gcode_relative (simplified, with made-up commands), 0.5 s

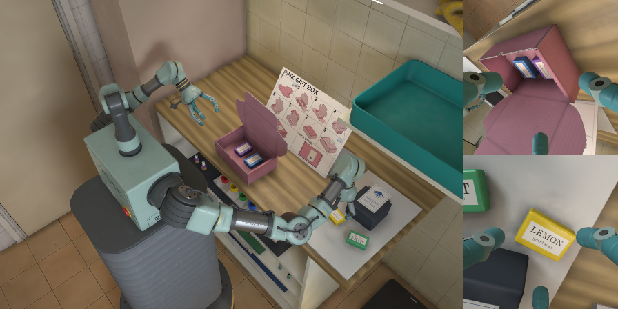R 578 -396 887, -1 0 -100, 18 98 0, 78, tips 0 -47 147, 40 23 147, -40 23 146. L 456 251 967, 17 -65 -74, 6 76 -65, 82, tips 0 49 146, 42 -24 146, -42 -25 147. Base. Camera -220 -846 2191, 38 53 -76, 78 -63 -5

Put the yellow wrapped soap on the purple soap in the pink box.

T1 G91 G1 X-0.3 Y-1.2 Z-19.2 A0.0 B0.0 C0.0 S78.1
T2 G91 G1 X0.0 Y0.0 Z0.0 A0.0 B0.0 C0.0 S81.3
